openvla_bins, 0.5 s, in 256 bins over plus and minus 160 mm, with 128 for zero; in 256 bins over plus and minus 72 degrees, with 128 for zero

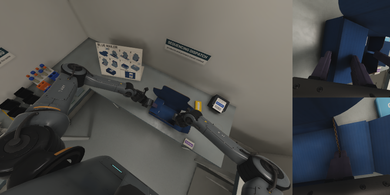R 253 172 801, 14 15 98, 85 48 -20, 2. L 60 65 818, 61 37 71, 70 17 -69, 45. Base. Camera 1666, 0 -39 -92

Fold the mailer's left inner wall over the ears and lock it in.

128 128 128 128 128 128 0 135 131 134 150 105 135 122 128 128 128
